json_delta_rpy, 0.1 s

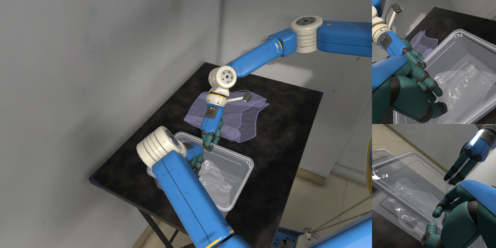R 542 47 84, -12 13 -98, 6 99 13, 0, tips 18 34 105, 18 61 107, 5 38 69. L 544 191 116, -1 0 -100, 5 100 0, 12, tips 15 -33 124, 21 -60 125, 4 -60 126. Base. Camera 329 604 727, 36 -65 -67, -89 -46 -2

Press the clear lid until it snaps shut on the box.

{"left": {"position": {"x": 0.0, "y": 0.0, "z": -6.0}}}
